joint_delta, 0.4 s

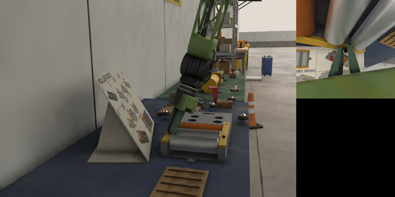R joints -6 42 120 78 23 -136, 775 169 59, 16 39 -91, -93 38 0, 15. Torso joints 694. Base. Camera 130 893 384, 70 -68 -21, -70 -71 -3

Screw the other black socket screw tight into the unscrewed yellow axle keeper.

R472497471189457829500 B500500500
